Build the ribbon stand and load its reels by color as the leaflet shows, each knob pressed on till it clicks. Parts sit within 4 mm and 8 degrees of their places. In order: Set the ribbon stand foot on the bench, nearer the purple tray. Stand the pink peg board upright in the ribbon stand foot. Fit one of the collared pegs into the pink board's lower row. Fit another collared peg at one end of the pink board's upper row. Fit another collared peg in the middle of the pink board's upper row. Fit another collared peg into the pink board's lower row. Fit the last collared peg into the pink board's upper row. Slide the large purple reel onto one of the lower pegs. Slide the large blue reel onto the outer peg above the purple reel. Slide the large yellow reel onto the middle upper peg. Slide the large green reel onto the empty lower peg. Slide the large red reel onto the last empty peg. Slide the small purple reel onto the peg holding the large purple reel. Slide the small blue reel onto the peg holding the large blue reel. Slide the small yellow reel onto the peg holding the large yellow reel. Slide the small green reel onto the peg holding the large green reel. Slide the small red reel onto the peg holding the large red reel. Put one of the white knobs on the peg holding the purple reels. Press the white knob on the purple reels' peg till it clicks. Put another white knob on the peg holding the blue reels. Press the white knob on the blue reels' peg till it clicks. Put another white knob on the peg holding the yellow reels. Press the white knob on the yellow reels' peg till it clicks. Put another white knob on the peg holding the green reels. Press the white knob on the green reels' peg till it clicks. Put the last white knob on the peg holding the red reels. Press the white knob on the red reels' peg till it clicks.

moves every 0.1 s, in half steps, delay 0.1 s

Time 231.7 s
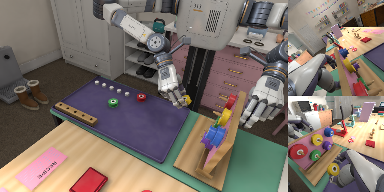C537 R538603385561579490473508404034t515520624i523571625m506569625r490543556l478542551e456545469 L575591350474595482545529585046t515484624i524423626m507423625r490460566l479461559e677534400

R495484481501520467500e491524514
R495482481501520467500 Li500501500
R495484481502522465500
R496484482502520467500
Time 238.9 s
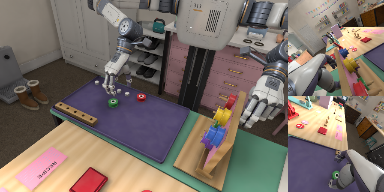C537 R477605402514599494430506429062t515508625i524585625m506585625r490540566l479539560e444542493 L575591350474595482545529585046t515484624i524423625m507423625r490460566l479461559e677533400

R467542518508496519500e500510500 Li500500501
R485538508
R497524503500500502500
hold
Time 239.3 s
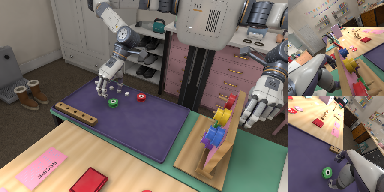C537 R469614407500600500432500427062t515508625i524585625m506585625r490540566l479539560e444544494 L575591350474595482545529585046t515484624i524422626m507423625r490460566l479461559e677533400

hold
hold
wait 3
R502516500t500504500i500495500m500495500 Li501501499
R502530500
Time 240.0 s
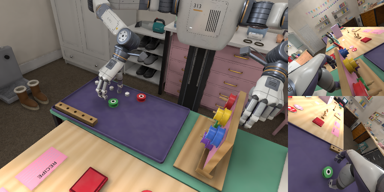C537 R469615407500600500431500427062t515508625i524585625m506585625r490540566l479539560e444545494 L575591350474595482545529585046t515484624i524422626m507423625r490460566l479461559e677533400

R502538500t500504500i500495500m500495500
R502534500t500499500i500499500m500500501
R502530500t501504500i500498500m500498500r500500499l500500499
R500526500t500503500i500499500m500499500r500500499l500499500 Li500499500
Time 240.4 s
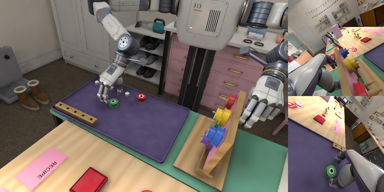C537 R470621407500600500431500427054t515512625i524580625m506580625r490540566l479539560e444548493 L575591350474595482545529585046t515484624i524424625m507423625r490460566l479461559e677533400

R498524500i500498500m500497500
R498522500t500500499i500499500m500499500r500500501
R500512500t500500499m500501500e501498496 Li499499500
Rt500499500m500501500l500501500
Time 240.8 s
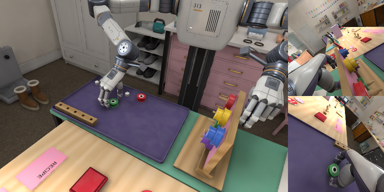C537 R469626407500600500431500427049t515514624i524579625m506578625r490540566l479538560e445550492 L575591350474595482545529585046t515484624i524423625m507423625r490460566l479461559e677533400

Rt500500501i500501500
Li500500501
Rt500505500i500495500m500495500
Rt500505500i500495500
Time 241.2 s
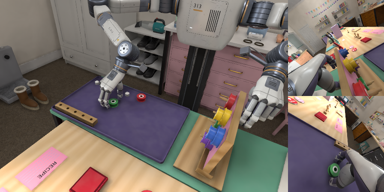C537 R470627407500600500431500427050t515514625i524579625m506579625r490540567l479539560e445550492 L575591350474595482545529585046t515484624i523422625m507423625r490460566l479461559e677533400

Rt500505500i500495500m500495500 Li501500500
Rt500505500i500495500m500495500
Rt500505500i500495500m500495500
Rt500505500i500495500m500495500
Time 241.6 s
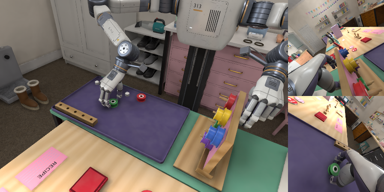C537 R469627407500600500431500427038t515520625i524573626m506573625r490540567l479539560e445550492 L575591350474595482545529585046t515484624i524422626m507423625r490460566l479461559e677533400

Rt500503499i500499499m500499499r500500499
Rt500507498i499497499m500498499r500500498l500500499 Li500501500
R500502500t501512497i499496499m500496498r500500497l500500497
Ri499494499m500495498r500500497l501500497
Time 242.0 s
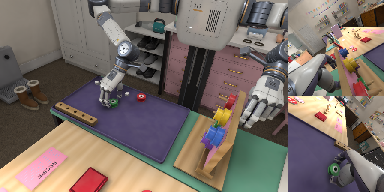C537 R469627407500600500431500427036t515521624i524572625m506572625r490540565l479539559e445550492 L575591350474595482545529585046t515484624i524423626m507423625r490460566l479461559e677533400

Rt501511498m500494498r500500497
Rr500500497l501501498
Rr500500497l500500498 Li500500499
Rr500500497l500500498
R500496500r500500497l500500498
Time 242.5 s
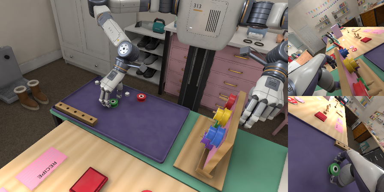C537 R469627407500600500431500427035t515521624i524572625m506572625r490540561l479540555e445550492 L575591350474595482545529585046t515484624i524423625m507423625r490460566l479461559e677533400

R500476500
R502456500498502499500r500501497l500501498
R513442495496502493500
R526442490494504483500
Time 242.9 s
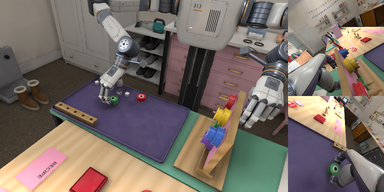C537 R470621407501600499431500428035t515521624i524572625m506572625r490540558l479540553e444548493 L575591350474595482545529585046t515484624i524423625m507423625r490460566l479461559e677533400

R541456484490504474500r499501499l500501499 Li500499501
R551476480486506468500e500498500
R557490479486506466500
R560492476486506464500r500502499l500500499
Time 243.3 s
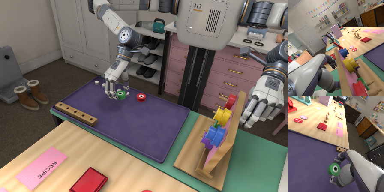C537 R480613403519598491429508430035t515521624i524572625m506572625r490541557l478542552e444546494 L575591350474595482545529585046t515484624i524422626m507423625r490460566l479461559e677533400

R561494478486504464500
R559494478486506464500
R559496478485506462500 Li500501500
R560494476483506463500e503522495
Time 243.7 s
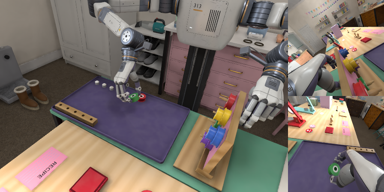C537 R493611398542589481429519432035t515521624i524572625m506572625r490543556l478541551e444550493 L575591350474595482545529585046t515484624i524422626m507423625r490460566l479461559e677533400

R561496478484506465500e504524493
R561496478484506465500e504526493
R561496478486506464500
R561496478485506462500
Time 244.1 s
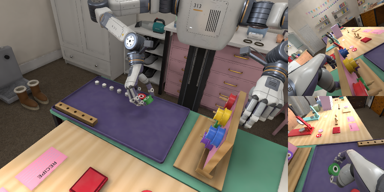C537 R506610393562572469433529432035t515521624i524572625m506572625r490543556l478541551e445555492 L575591350474595482545529585046t515484624i523423626m507423625r490460566l479461559e677533400

R559496478486506464500 Li501500499
R561498478484506465500
R562496477484506465500
R561498478486506464500e522558487
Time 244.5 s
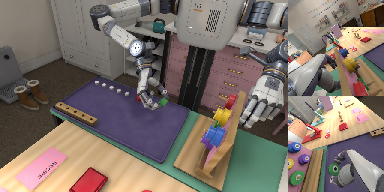C537 R520608388577550460439538431035t515521624i524572625m506572625r490543556l478541551e448564489 L575591350474595482545529585046t515484624i524423625m507423625r490460566l479461559e677533400

R561498478486506464500e526564488
R564498475486506464500e534576488
R567502472486506464500e544586486 Li500499501
R573506469486506468500e558598486
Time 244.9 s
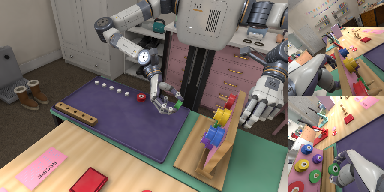C537 R533607382584525453447546429035t515521624i524572625m506572625r490543556l478541551e453577487 L575591350474595482545529585046t515484624i524423625m507423625r490460566l479461559e677533400

R570514467489506478500e568596482
R566518466493504487500e566574476
R553518471
R536514479500500498500
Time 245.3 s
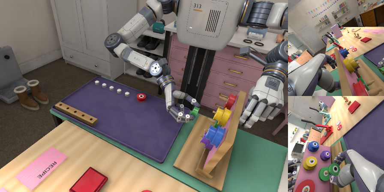C537 R548609375586510449451549427035t515521624i524572625m506572625r490543556l478541551e466595482 L575591350474595482545529585046t515484624i524422626m507423625r490460566l479461559e677533400

R518508490 Li499500500
hold
hold
Li500501500
hold
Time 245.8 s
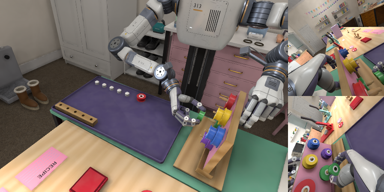C537 R551611373586510449451549427035t515521624i524572625m506572625r490543556l478541551e470598479 L575591350474595482545529585046t515484624i523423626m507423625r490460566l479461559e677533400

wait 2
R509498496500502500500 Li501500499
R517496492498504500500
R522498489
R518500490e523518493
R516500490e523518495
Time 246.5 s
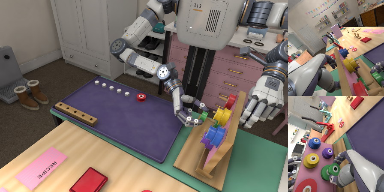C537 R554610372585510448450548428035t515521624i524572625m506572625r490543556l478541551e473600478 L575591350474595482545529585046t515484624i524423625m507423625r490460566l479461559e677533400

R516502490e523518495
R518502490e522512491 Li500499501
R520504489e520508487
R522502489
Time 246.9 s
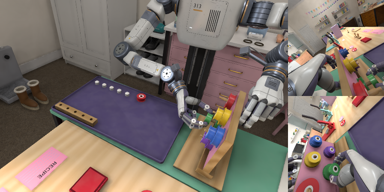C537 R557610370585510448450548428035t515521624i524572625m506572625r490543556l478541551e478603477 L575591350474595482545529585046t515484624i524423625m507423625r490460566l479461559e677533400

R520502487
R513500493
hold
R502502500
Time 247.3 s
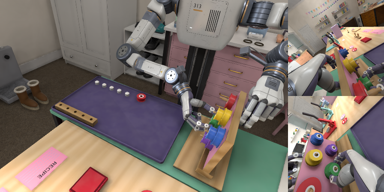C537 R561611368585509448450548428035t515521624i524571625m506571625r490543556l478541551e481604474 L575591350474595482545529585046t515484624i523422626m507423625r490460566l479461559e677533400

hold
Li501501500
hold
hold
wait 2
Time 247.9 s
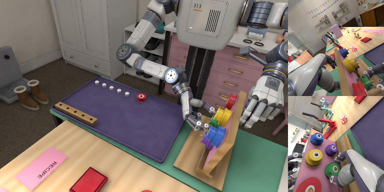C537 R561611368585509448450548428035t515521624i524571625m506571625r490543556l478541551e481604474 L575591350474595482545529585046t515484624i524423626m507423625r490460566l479461559e677533400

hold
hold
hold
hold
hold
Li501500499
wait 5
Li500500501
hold
Rt500508499i500495499m500497500
Rt500503500i500498500m500499500 Li501500500
Rt500499500i500501500m500501500
Rt500497500i500504500m500503500
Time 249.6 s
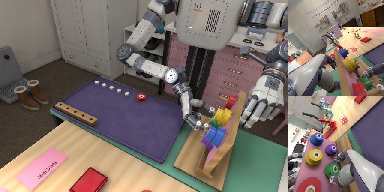C537 R561611368585509448450548428036t515521624i524571625m506572625r490543556l478541551e481604474 L575591350474595482545529585046t515484624i524423626m507423625r490460566l479461559e677533400

Rt500495500i500506500m500505500
Rt500487500i500514500m500514500r500498504l501499504
Rt500489500i500511500m500514500l500499503
Rt500493500m500513500r500498507l501498506
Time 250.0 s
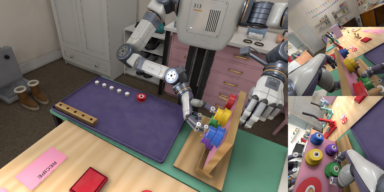C537 R561611367585510448450548428048t515515624i524578625m506577625r490543556l478541551e482604474 L575591350474595482545529585046t515484624i524423625m507423625r490460566l479461559e677533400

Ri500501500m500503500r500500504l500499503
Rm500499500r500500504l500500503 Li499500500
R497498503m500497500r500500502l500500502
R480494513r500500502
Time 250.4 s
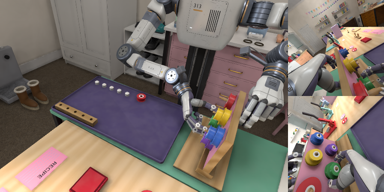C537 R561611367585509448450548428063t515508624i524585625m506588625r490541563l478540557e482604474 L575591350474595482545529585046t515484624i524423625m507423625r490460566l479461559e677533400

R460488524503502503500r500500502
R443484538509502510500l501500501e440466526
R437484546513502520500r500499501e431448522
R441488547518502525500r500499501l501500501e436442515 Li501500500
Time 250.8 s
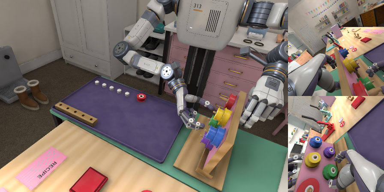C537 R554609372584514447448548430062t515508624i524585625m506586625r490541565l478539558e475601478 L575591350474595482545529585046t515484624i523423625m507423625r490460566l479461559e677533400

R446490543521502528500
R452494542524502531500
R454494540524502531500
R454494540522502532500
